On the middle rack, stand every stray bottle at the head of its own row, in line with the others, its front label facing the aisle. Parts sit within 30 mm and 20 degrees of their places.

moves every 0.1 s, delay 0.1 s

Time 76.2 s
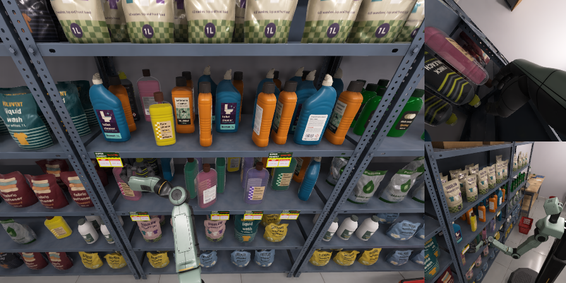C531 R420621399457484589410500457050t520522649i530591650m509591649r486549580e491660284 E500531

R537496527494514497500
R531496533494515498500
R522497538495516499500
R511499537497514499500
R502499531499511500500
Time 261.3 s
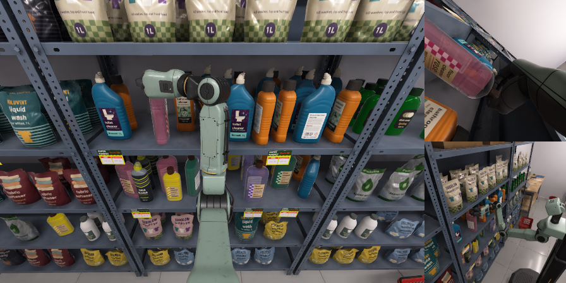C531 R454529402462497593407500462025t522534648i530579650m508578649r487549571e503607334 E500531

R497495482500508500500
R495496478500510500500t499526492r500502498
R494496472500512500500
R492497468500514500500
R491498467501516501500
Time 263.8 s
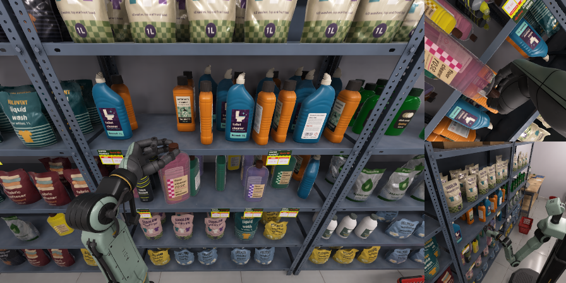C531 R470576364579496561439500580025t521534648i532578650m509578650r487552567e464653282 E500531

R527543509500509500500
R527541510500509500500t497526491
R526539513500509500500
R526535516500508500500
R526530520500507500500
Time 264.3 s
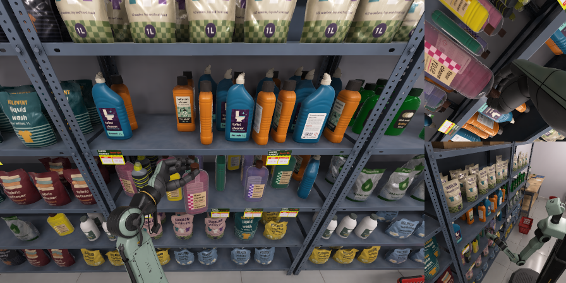C531 R486601369589496545455500589025t521534648i532578650m509578650r487552567e480663271 E500531

R525526523500507500500
R524520528500507500500
R523514532500506500500
R521508534500504500500
R518505534500503500500
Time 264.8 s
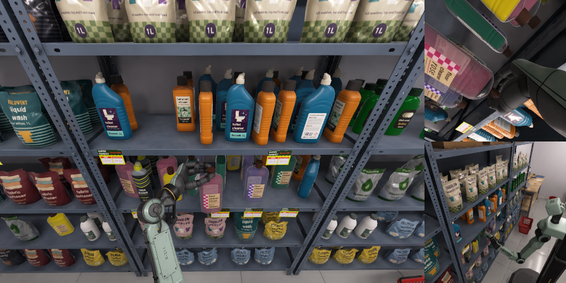C531 R500615383595496532468500595025t520534648i532578650m509578650r487552567e486663274 E500531

R515501531500503500500
R513498527500502500500
R510496522500501500500
R507497516500501500500
R504498510
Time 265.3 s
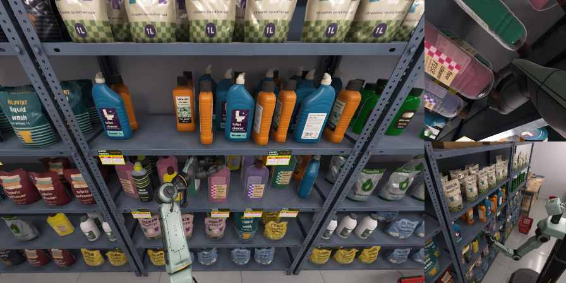C531 R509618399597496526474501597025t520534648i532578650m509578650r487552567e486658285 E500531

R502500505
R500501502
R500502500
R500503499
R500504499t498521494i498489497m499490496
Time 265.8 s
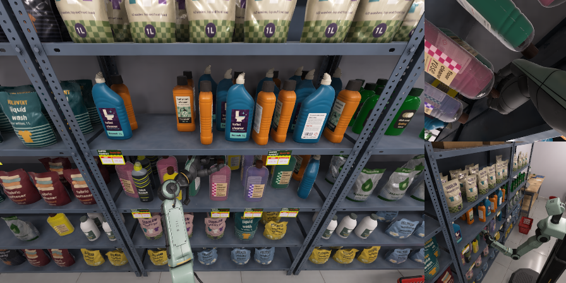C531 R510620403597496525475500597025t520534648i532578650m509578650r487552567e486657287 E500531

Rt500508498i499496499m500496499
Rt501500500i501500500m501500500
R501502500t501500500i500501500m500501500
Rt501500500i500501500
Rt501500500i500501500m500501500
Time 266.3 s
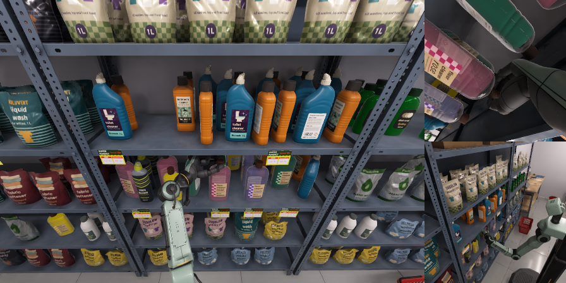C531 R510621403597496526474500597029t520532649i532579650m509579650r487552567e487658287 E500531

Rt501498500i500502500m500502500
Rt501496500i500504500m500504500
Rt500497500r500499502
Rt499499500i500502500m500502500r500498506
Rt499499500m500501500
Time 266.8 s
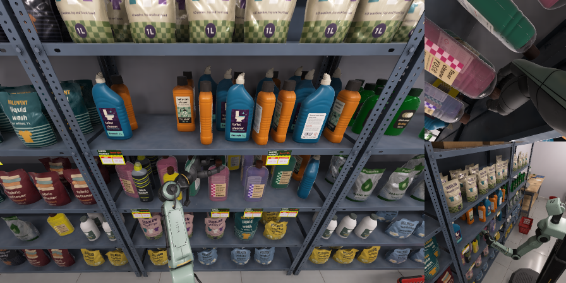C531 R510621403597496526474500597036t521528649i532584650m509584650r487552567e487658287 E500531

Rt499496500i499504500m500504500r500499506
R500500500t499493500i499507500m500507500r500499506
Rt500493500i499507500m500507500r500499506
Rt500495500r500499504
hold
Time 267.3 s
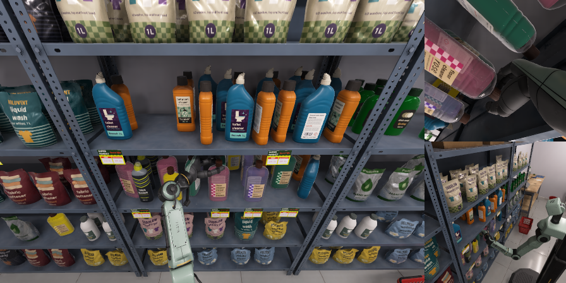C531 R510621403597496526474500597048t519523649i531590650m509590650r487549577e487658287 E500531

hold
hold
hold
Rr500500501
hold
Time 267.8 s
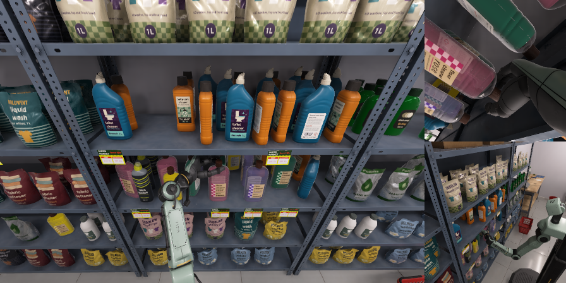C531 R510621403597496526474500597052t519520649i530592650m509592650r487549579e487658287 E500531

hold
hold
R497500499
R494500498
R488500496500498500500
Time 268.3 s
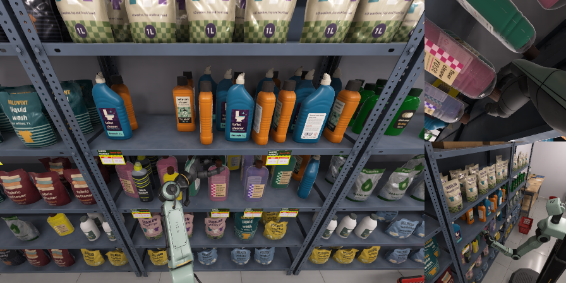C531 R510621403597496526474500597053t520520649i530592650m509592650r487549580e486658287 E500531

R482501494
R478501488500498500500
R479500483
R484499481500501500500
R489498481
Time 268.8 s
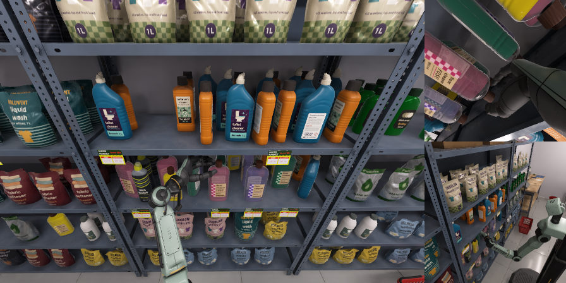C531 R500622398596496529471500596053t520520649i530592650m509592650r487549580e484659283 E500531

R494499486
R497499492501501500500
hold
R500500500500501500500
hold
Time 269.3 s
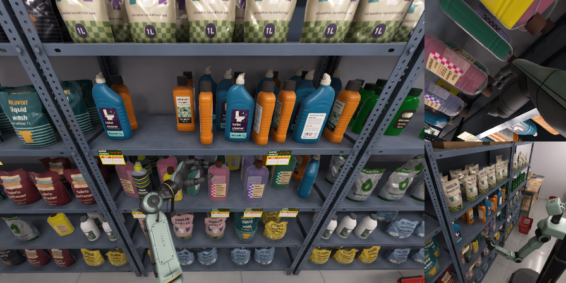C531 R497621391596496527473499596053t520520649i530592650m509592650r487549580e483661279 E500531

hold
R502499497500499500500
R506498493500497500500
R514495487500494500500
R522493481500491500500
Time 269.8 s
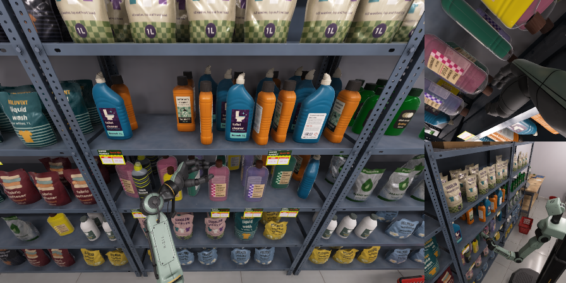C531 R498621390596496529471500596053t520520649i530592650m509592650r487549580e484661278 E500531

R532492476500488500500
R538492475500487500500
R537495480500487500500
R532498487500489500500
R530499491500490500500
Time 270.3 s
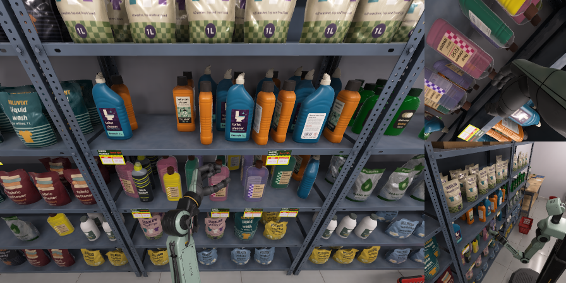C531 R514617379587497550450500587053t520520649i530592650m509592650r487549580e497668261 E500531

R529500493500491500500
R527501495500492500500
R526502498500492500500
R525503499500492500500
R525503499500493500500
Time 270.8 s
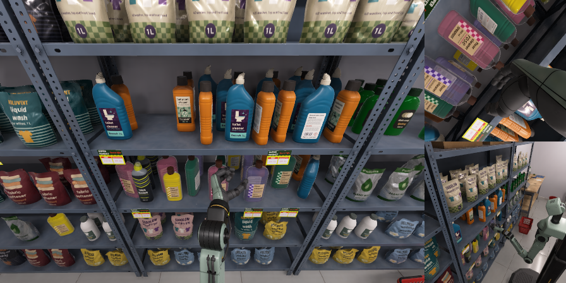C531 R530617377577496564436500577053t520520649i530592650m509592650r487549580e503670251 E500531

R525502499500493500500
R526502499500492500500
R526503499500492500500
R525503499500493500500
R527503500500492500500
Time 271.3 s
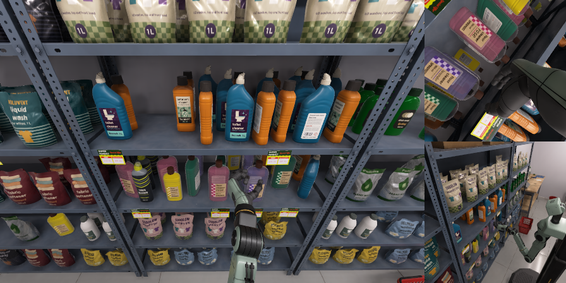C531 R544619376566496575425500566053t520520649i530592650m509592650r487549580e506670250 E500531

R530503500500491501500
R532503499500491501500
R534503499500490500500
R539503500500488500500
R545504500500487500500
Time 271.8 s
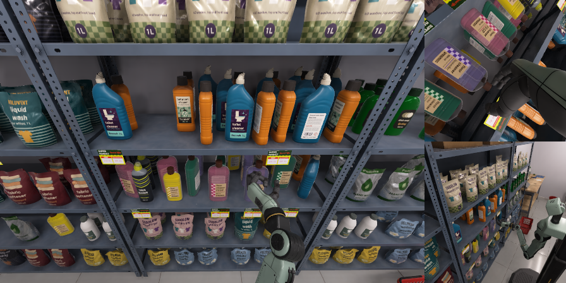C531 R560620376552496585414500552053t520520649i530592650m509592650r487549580e515669256 E500531

R548505499500486500500
R548505499499486500500
R545503502499487500500
R540502506500488501500
R537502508500489501500
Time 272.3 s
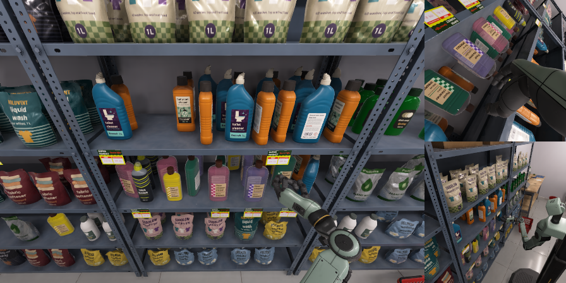C531 R585623376527496596404500527053t520520649i530592650m509592650r487549580e539660267 E500531

R533500513499491500500
R527498520499493500500
R522498526499494500500
R514497535499496500500
R506497543
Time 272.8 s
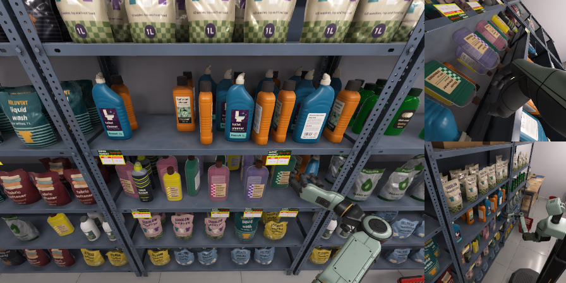C531 R601622386509495599400500509053t520520649i530592650m509592650r487549580e559644279 E500531

R499498542499502500500
R494499535499504500500
R494500523
R496500512500503500500
R499502505
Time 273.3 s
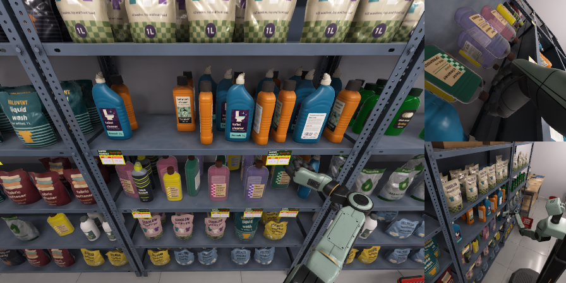C531 R602621405510496599400500510053t520520649i530592650m509592650r487549580e562634290 E500531

R499502501
R499500500
hold
hold
R500500498 B501500500
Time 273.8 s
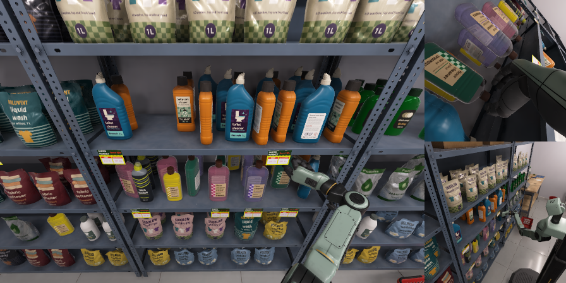C531 R601621406512496599401500512053t520520649i530592650m509592650r487549580e561635290 E500531

R500500496 B503500500
R500500494 B506500500
R500500492 B509500500
R500500491 B511500500
R500500489 B512500500
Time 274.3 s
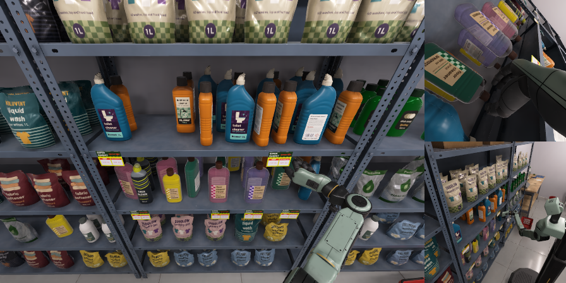C531 R601621403512496599401500512053t520520649i530592650m509592650r487549580e561636288 E500531

R500500487 B513500500
R500500485 B514500500
R499500486 B515500500
R500500486 B515500500
R500500486 B514500500
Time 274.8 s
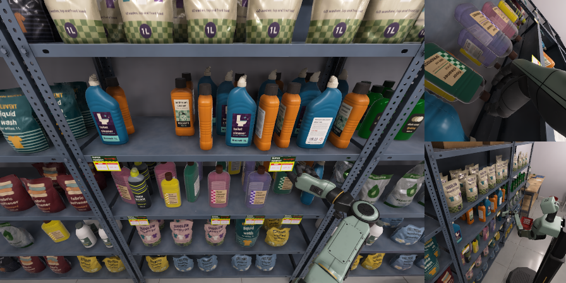C531 R601621395512496599401500512053t520520649i530592650m509592650r487549580e559640283 E500531

R500500487 B513500500
R500499489 B512500500
R500500490 B510500500
R500501492 B508500500
R500499494 B506500500
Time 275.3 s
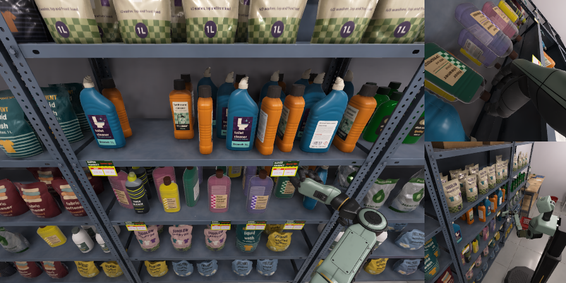C531 R601622389512496599401500512053t520520649i530592650m509592650r487549580e558644280 E500531

R500499497
hold
hold
hold
hold
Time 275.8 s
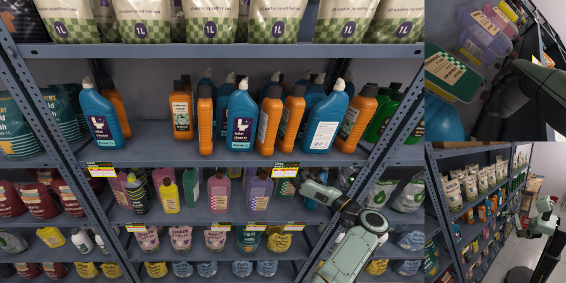C531 R601621388512496599401500512053t520520649i530592650m509592650r487549580e558644280 E500531

R499500503
R499500506
R498500512
R496499518
R496500521499501500500
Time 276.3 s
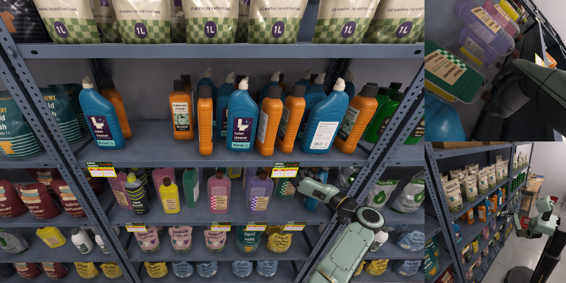C531 R600621392512496599401500512053t520520649i530592650m509592650r487549580e558643281 E500531

R497500523t500502500i500498500m500498500
R499499522t500505500i500494500m500494500
R500499519t500509500i500491500m500491500
R500499513t500511500i500489500m500489500
R500499507t500511500i500489500m500489500
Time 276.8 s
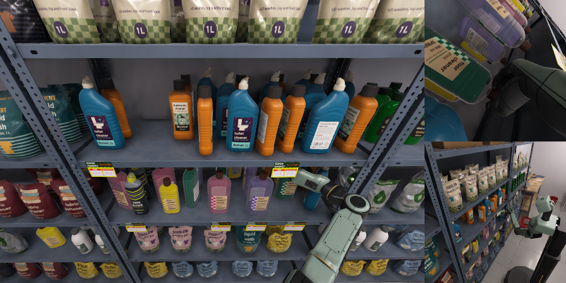C531 R600621404512496599401500512039t520526649i530585650m509585650r487549580e559638288 E500531

Rt500510500i500494500m500498500
Rt500500499i500498499m499499499r500500499
Rt501508497i499495498m499496497r500500497
Rt501516494i499489496m499489495r500500496
Rt502521494i499488497m500489496
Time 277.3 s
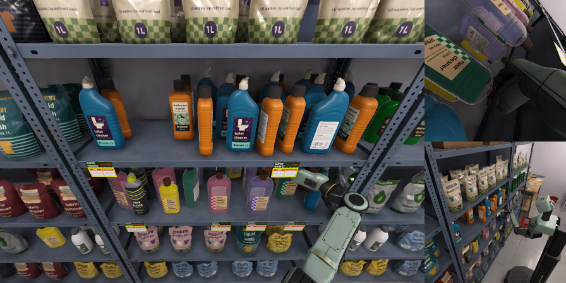C531 R600621405513496599401500513027t520533648i530579650m508580649r487549578e560637289 E500531

Rt502522493i499486496m500487496r500500496
Rt501516496i499489498m500491498
Rt501519495i498488497m499490497r500500497
R500497500t502522493i498487496m499488496r500501497
R500493500t502525492i498486495m499487495r500501497
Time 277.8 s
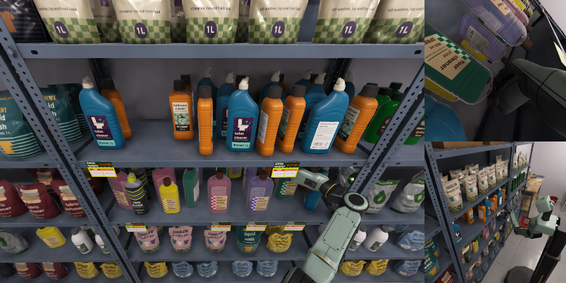C531 R600621405513496599401500513025t520534648i530578650m508578650r487549573e560637289 E500531

R500491499r500501497
R500490496r500501497
R500491489501499500500
R501494484501498500500
R502494479t499526492m499489496r499501499
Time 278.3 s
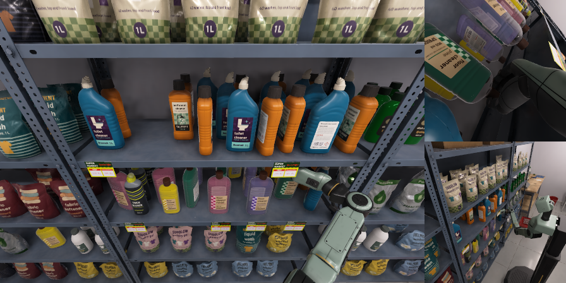C531 R600618401512497599401500512025t522533648i531578650m508577649r487550569e560637288 E500531

R502495474500498500500
R502497468500497500500
R502497463501497500500
R500497461501496500500
R497497460501496500500
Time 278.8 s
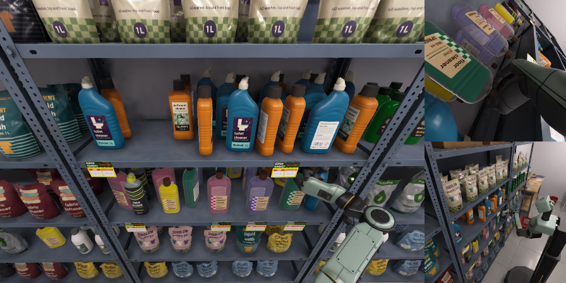C531 R601618385507496600400500507025t522534648i531578650m508577649r486551568e560642280 E500531

R493498461500496500500t498525491
R488498463500496500500
R481498467500496500500
R475498471501496500500
R468498475501496500500
